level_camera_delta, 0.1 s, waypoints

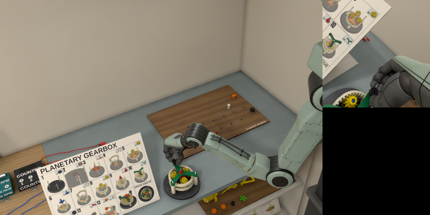R -30 1169 1056, -1 100 1, -61 -1 79, 15, tips 15 38 148, 31 73 149, 8 73 150, -13 51 68. Base. Camera 1271, -5 64 77, 100 8 0

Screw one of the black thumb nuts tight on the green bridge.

R500500500500517500485t511524492i498492497m499486494r500499501 B500500500
